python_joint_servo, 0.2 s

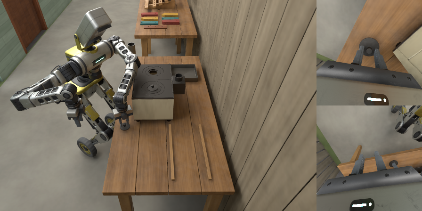R joints 125 86 -105 115 -79 108 -4, 331 -400 199, -1 0 -100, -55 84 0, 31. L joints 92 -23 -108 50 -76 77 37, 425 -173 36, 0 0 -100, 56 83 0, 30. Torso joints 226. Base. Camera 1127 -849 1065, -40 61 -68, 84 55 -1
right.servo_j([2.183, 1.507, -1.828, 2.000, -1.381, 1.882, -0.065])
right.gripper.move(0.031)
left.servo_j([1.614, -0.406, -1.888, 0.870, -1.321, 1.347, 0.647])
left.gripper.move(0.030)
torso.move(0.226)
base.move(0.000, 0.000, 0.000)

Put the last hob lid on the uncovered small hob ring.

right.servo_j([2.177, 1.512, -1.834, 2.005, -1.388, 1.872, -0.066])
left.servo_j([1.555, -0.410, -1.860, 0.849, -1.393, 1.357, 0.642])
torso.move(0.229)
